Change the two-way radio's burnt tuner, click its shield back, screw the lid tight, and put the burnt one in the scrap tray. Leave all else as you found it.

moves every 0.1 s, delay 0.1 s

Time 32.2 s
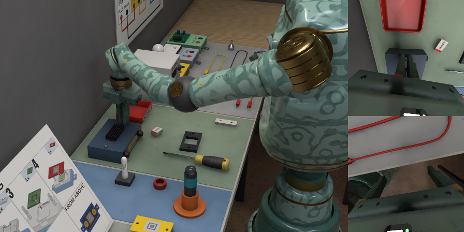C532 R586734650500600500527500596110e636692599 L459717585500600500593500463008e505661528

L501499500500440500500e501500501
L501499500500440500500
L500500500500440500500
L500499500500440500500
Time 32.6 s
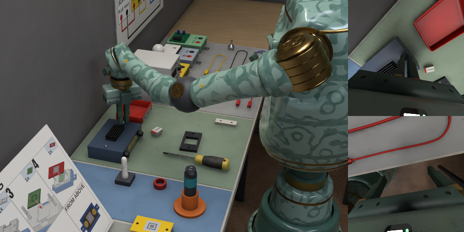C532 R586733650500600500527500596110e636692599 L459717585500600500588500547008e506662529

L500499500500439501500
L500499500500439501500
L500500500501440501500
L500500500501440501500
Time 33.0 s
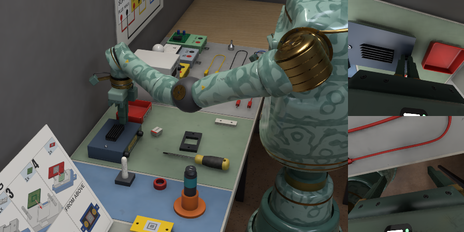C532 R586734650500600500527500596110e636692599 L459717585500600500520500598008e508663531

L500500500500440500500e503501501
L501500500500439500500
L501500500500439500500
L501500500500448500511
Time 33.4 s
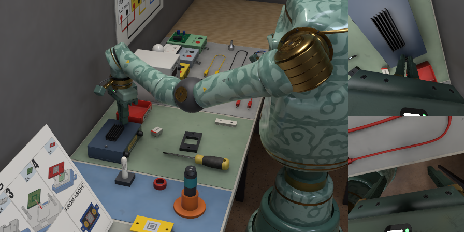C532 R586734650500600500527500596110e636692599 L459717585500600500437500578008e509664532

L501500500500489500500
L500499499500532500500
L499499499500555500500
L500500500500560500500
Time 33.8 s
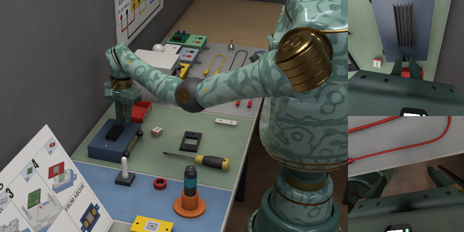C532 R586734650500600500527500596110e636692599 L459717585500600500423500564019e510664533

L501500500500561500500
L500499500500561500500e494496494
L500499499500560499500
L500499500500560499500
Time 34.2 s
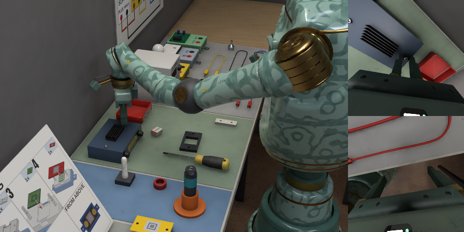C532 R586734650500600500527500596110e636692599 L459717585500600500488500599019e508664531

L500500500500561499500
L500500500500560500500
L500500500500560500500
L500499500500561500500
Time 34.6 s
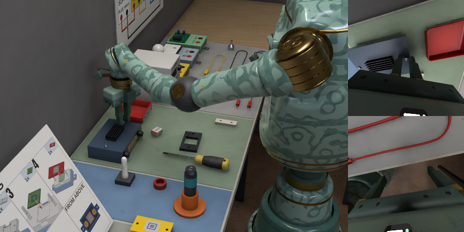C532 R586734650500600500527500596110e636692599 L459717585500600500576500565019e506662530

L500499500500561500500
L501500500500560500500
L500500499500560500500
L500499500500560500500
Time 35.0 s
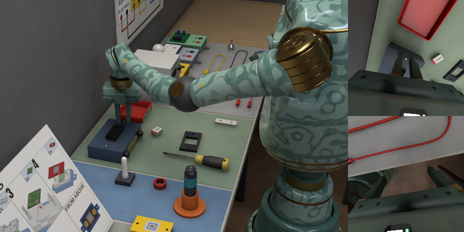C532 R586734650500600500527500596110e636692599 L459717585500600500598500483019e506661529

L500499500500560500500
L500500500500560500500
L500500500500561500500
L500499500500561500500
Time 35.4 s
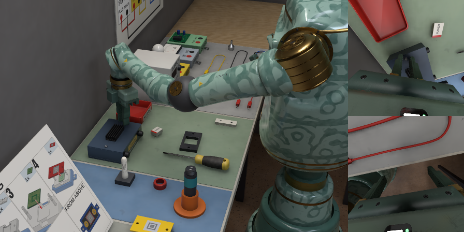C532 R586734650500600500527500596110e636692599 L459717585500600500550500414019e505661528

L500499500500560500500
L501500500500560500500
L501500500500560500500
L500500500500560500500
